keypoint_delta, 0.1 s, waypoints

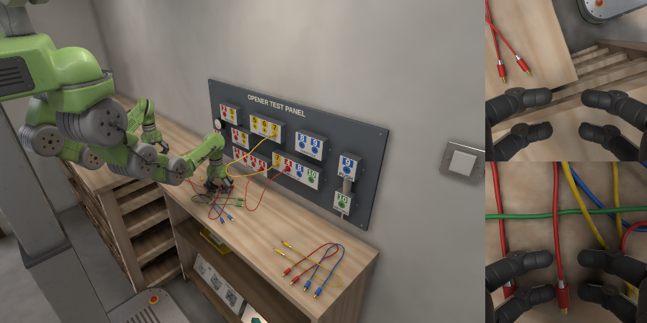R -152 807 1094, 0 100 -1, -98 0 21, 21, tips 19 -19 131, 18 18 130, -18 18 131, -18 -18 131. L -446 675 1199, 0 100 0, -94 0 -34, 25, tips 18 20 131, 18 -20 131, -18 -20 131, -18 20 131. Base. Camera 805, -3 51 86, 100 6 0

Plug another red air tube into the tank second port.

R498501500504499500495499502t500500500i500500500m500500500r500500500 L501501501503500502495500498t500500500i500500500m500500500r500500500 B500500500
